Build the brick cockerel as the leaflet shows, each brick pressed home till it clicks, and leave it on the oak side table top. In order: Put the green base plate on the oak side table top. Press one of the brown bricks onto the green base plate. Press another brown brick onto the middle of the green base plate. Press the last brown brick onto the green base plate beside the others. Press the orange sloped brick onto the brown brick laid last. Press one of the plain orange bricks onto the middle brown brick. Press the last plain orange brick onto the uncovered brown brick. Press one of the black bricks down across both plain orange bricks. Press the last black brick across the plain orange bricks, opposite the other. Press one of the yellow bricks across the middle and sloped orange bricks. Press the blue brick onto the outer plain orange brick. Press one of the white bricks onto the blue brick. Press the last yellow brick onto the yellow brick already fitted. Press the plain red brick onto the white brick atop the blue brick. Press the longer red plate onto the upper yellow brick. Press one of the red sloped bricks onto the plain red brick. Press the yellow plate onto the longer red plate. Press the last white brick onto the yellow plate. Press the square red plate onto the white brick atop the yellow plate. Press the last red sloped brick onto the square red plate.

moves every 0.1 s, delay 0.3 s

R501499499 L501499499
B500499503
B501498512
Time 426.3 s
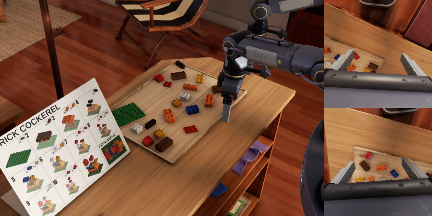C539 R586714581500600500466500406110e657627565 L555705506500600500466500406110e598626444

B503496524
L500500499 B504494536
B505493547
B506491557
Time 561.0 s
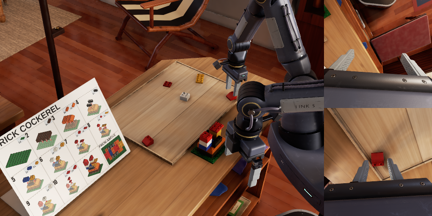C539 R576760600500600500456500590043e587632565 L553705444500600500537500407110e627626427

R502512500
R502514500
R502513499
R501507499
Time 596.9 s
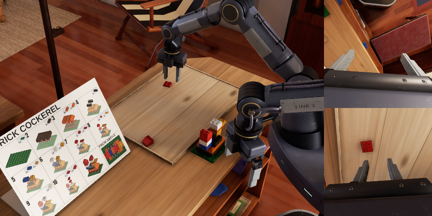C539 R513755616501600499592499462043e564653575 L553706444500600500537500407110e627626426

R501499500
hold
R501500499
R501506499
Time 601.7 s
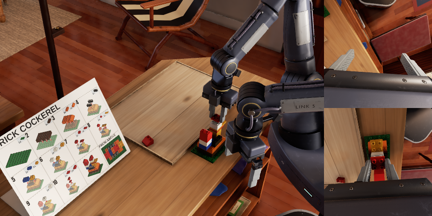C539 R550737531500600500579500439031e601624557 L553706444500600500537500407110e626626427

R501507500
R501508500
R501509500
R501508500
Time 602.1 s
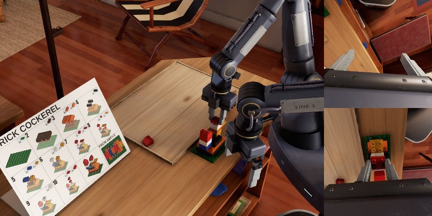C539 R550740531500600500578500438031e598624556 L553706444500600500537500407110e626626427

hold
hold
R501504500
R501500500500500500511
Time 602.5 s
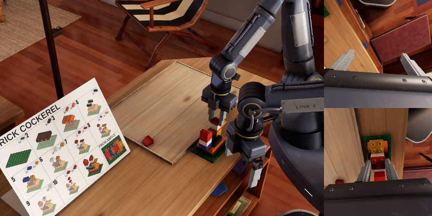C539 R550741531500600500578500438031e597624555 L553706444500600500537500407110e626626427

R501499500
hold
hold
hold
hold
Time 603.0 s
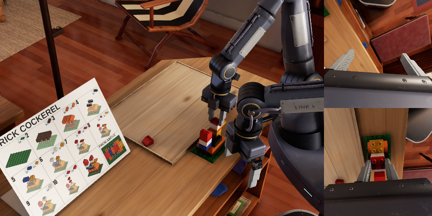C539 R550741531500600500578500438031e598624556 L553706444500600500537500407110e626626427

R501498500
R501492500
R499485500
R490479500500501500500
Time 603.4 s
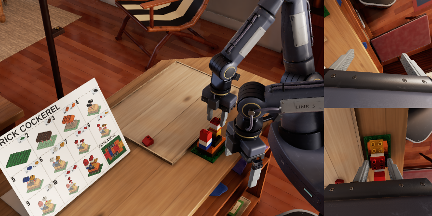C539 R550741531500600500578500438042e598624556 L553706444500600500537500407110e626626427

R478477500500503500500
R465489500500505500500
R454503501500505500500
R451514501500505500500
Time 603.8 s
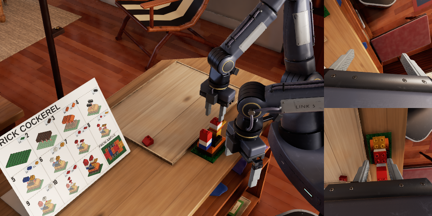C539 R547734531500600500578500437042e601624557 L553705444500600500537500407110e626626427

R452518501500506500500
R452521501500506501500
R454522501500505501500
R455523500500505501500
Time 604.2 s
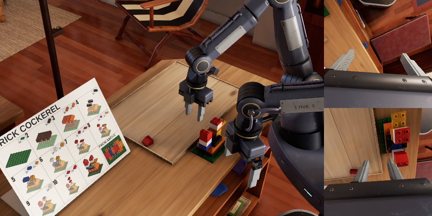C539 R530735531500600500573500432042e588626551 L553706444500600500537500407110e626626427

R455524500500505501500
R456525501500506501500
R458527501500506501500
R467526500500504501500
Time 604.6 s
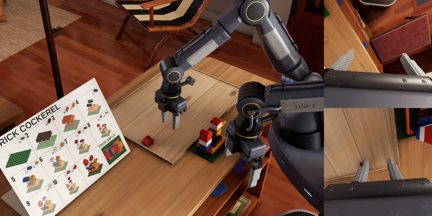C539 R507746532500600500567500426042e569636543 L553706444500600500537500407110e627626427

R477522500500503501500
R489513500
R497504500
hold
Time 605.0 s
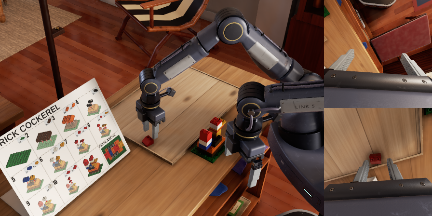C539 R491757532500600500562500421042e554650539 L553706444500600500537500407110e627626427

hold
R501505500
R502512500
R502515499500499500500
R502513499
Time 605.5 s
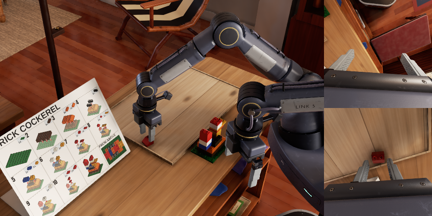C539 R489759533500600500561500420042e552653539 L553706444500600500537500407110e627626427

R501508499
R501502500
hold
R501498500500500500460
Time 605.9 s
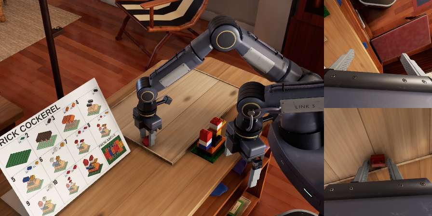C539 R489765532500600500561500421042e550656538 L553706444500600500537500407110e627626427

R501499500500500500460
R501499500500500500460
R501499499500500500463
hold
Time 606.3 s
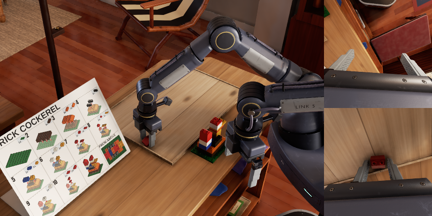C539 R489766533500600500561500421042e549657538 L553706444500600500537500407110e627626427

hold
R502498500
R502495500
R503490500e504495496
R512480500500499500500
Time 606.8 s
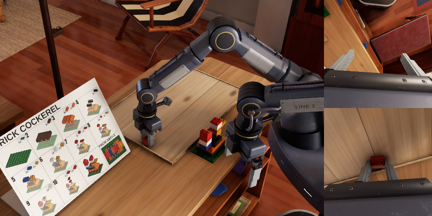C539 R489766532500600500561500421031e549657538 L553706444500600500537500407110e627626427

R524470499500497500500
R536465499501495500500
R543467499501495500500
R547467499500495499500
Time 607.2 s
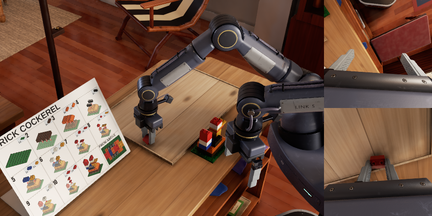C539 R491762532500600500562500421031e552653538 L553706444501600500537500407110e627626427

R547469500500495499500
R548470500500495499500
R548470499500495500500
R548472499500495500500
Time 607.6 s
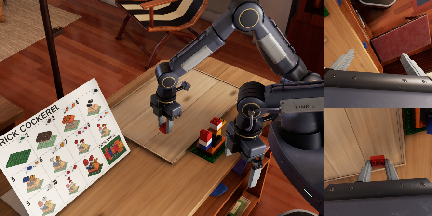C539 R508748532499600500567500426031e567638541 L553706444500600500537500407110e627626427

R550474499500494499500
R552479499500494499500
R551485499500495499500
R540501499500496499500
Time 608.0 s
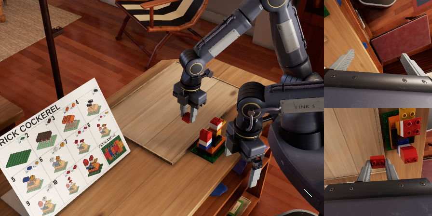C539 R528735532499600500573501431031e587627549 L553706444501600500537500407110e627626427

R526513499
R512512499
R505505500500499500500
hold
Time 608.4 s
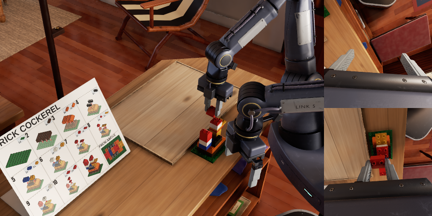C539 R547730531500600499578500437031e603624559 L553705444500600500537500407110e626626427

hold
R500501500
R500504499
R500506499
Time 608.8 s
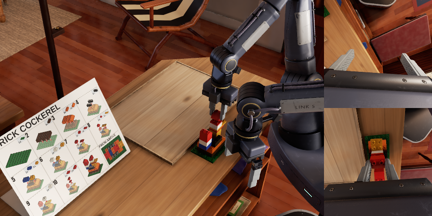C539 R550734531500600500579500438031e603624559 L553706444500600500537500407110e626626427

R501506500
R501506500
R501507500
R501508500
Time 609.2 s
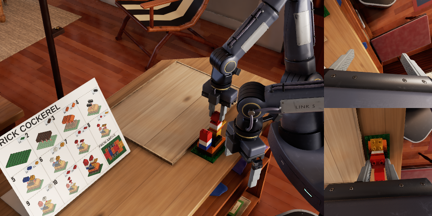C539 R550736531500600500579500438031e602624558 L553706444500600500537500407110e627626427

R501510500
R502509500
hold
hold
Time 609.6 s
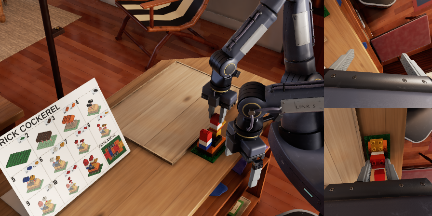C539 R550738531500600500579500438031e600624557 L553705444500600500537500407110e626626427

R502504500
R502499500
R502496500
R501493500
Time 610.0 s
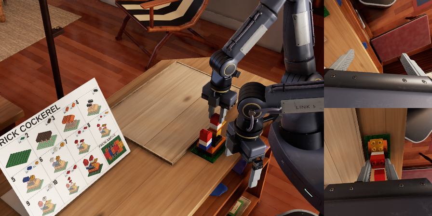C539 R550738531500600500579500438031e600624556 L553706444500600500537500407110e626626427

hold
hold
hold
R501501500
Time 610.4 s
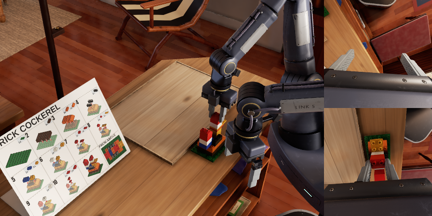C539 R550736531500600500579500438031e601624557 L553706444500600500537500407110e627626427

R501503500
R502503500
R502501499500500500511
R501500499
hold
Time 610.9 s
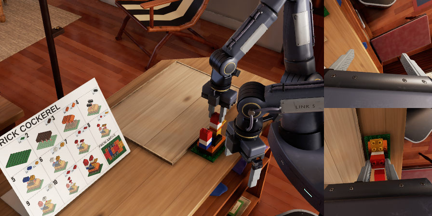C539 R550737531500600500579500438031e601624557 L553705444500600500537500407110e627626427

hold
R501497500
R501488500
R501477501500500500507
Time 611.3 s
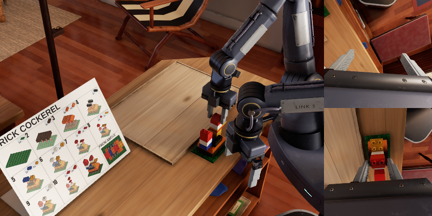C539 R550738531500600500579500438042e600624557 L553706444500600500537500407110e627626427

R497467506
R490464512500500500508
R482469520
R476478528500500500509
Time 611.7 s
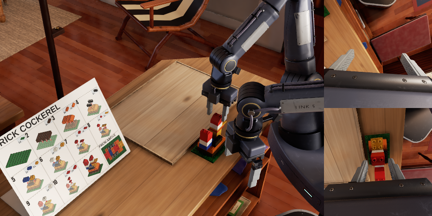C539 R550733531500600500579500438049e604624559 L553706444500600500537500407110e627626427

R473488532
R472493532501500500504
R477496527
R483497521
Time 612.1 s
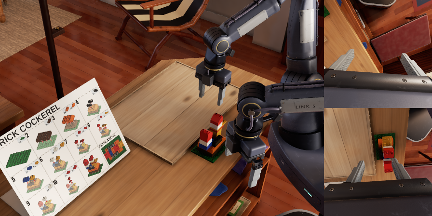C539 R543720539500600499579499438066e608624562 L553706444500600500537500407110e626626427

R491498512
hold
R501499500
hold
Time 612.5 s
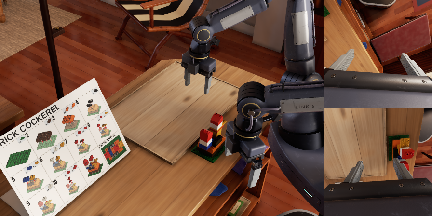C539 R532718551501600500579499438070e602624559 L553706444500600500537500407110e627626427

hold
hold
hold
R501499500
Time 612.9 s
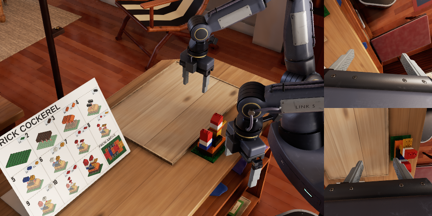C539 R532718552500600500579500438070e602624559 L553706444500600500537500407110e627626427

hold
hold
hold
hold
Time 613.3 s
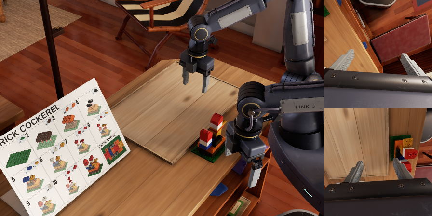C539 R532718552500600500579500438070e602624559 L553706444500600500537500407110e627626427

done
